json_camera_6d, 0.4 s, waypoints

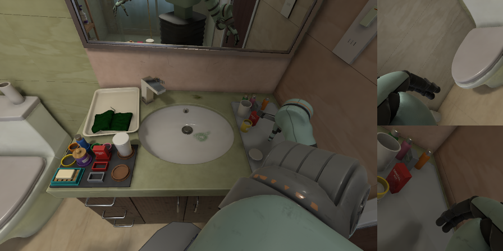R 331 32 636, -7 66 75, 69 -51 51, 55, tips 12 6 105, 17 73 105, 3 73 105. L -517 335 278, -7 66 75, 97 23 -11, 81, tips 13 10 103, 18 -89 104, 3 -90 105. Base. Head -46 45. Camera 601, 7 -66 -75
{"right": {"position": [0.331, 0.032, 0.636], "rotation": [-0.718, -0.559, 0.416, 0.692, -0.508, 0.512], "gripper": 0.055, "thumb": [0.012, 0.006, 0.105], "index": [0.017, 0.073, 0.105], "middle": [0.003, 0.073, 0.105]}, "left": {"position": [-0.517, 0.335, 0.278], "rotation": [0.243, -0.715, 0.655, 0.968, 0.226, -0.112], "gripper": 0.081, "thumb": [0.013, 0.010, 0.103], "index": [0.018, -0.089, 0.104], "middle": [0.003, -0.090, 0.105]}, "base": [0.000, 0.000, 0.000], "head": [-0.806, 0.784]}

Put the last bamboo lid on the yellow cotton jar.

{"right": {"position": [0.374, 0.094, 0.660], "rotation": [-0.605, -0.622, 0.498, 0.794, -0.419, 0.441], "gripper": 0.055, "thumb": [0.013, 0.006, 0.105], "index": [0.017, 0.073, 0.105], "middle": [0.003, 0.073, 0.105]}, "left": {"position": [-0.517, 0.335, 0.278], "rotation": [0.242, -0.715, 0.656, 0.968, 0.225, -0.112], "gripper": 0.081, "thumb": [0.013, 0.010, 0.103], "index": [0.018, -0.089, 0.104], "middle": [0.003, -0.090, 0.105]}, "base": [0.000, 0.000, 0.000], "head": [-0.806, 0.784]}
